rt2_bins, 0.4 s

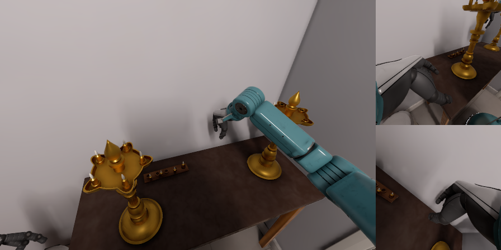R 573 -297 230, 0 1 -100, 100 -1 -1, 19, tips 16 23 124, 15 70 125, 6 43 74. L 362 315 149, -18 -64 -74, -96 26 0, 48, tips 15 -4 125, 15 -90 126, 6 -44 74. Base. Head -18 38. Camera 145 -27 651, 75 -24 -62, -31 -95 0

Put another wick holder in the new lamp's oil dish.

0 139 178 72 127 128 129 205 128 128 128 128 128 128 128 128 128 128 128 128 128 128 128 128 128 128 128 128 128 128 128 128 128 128 128 128 128 128
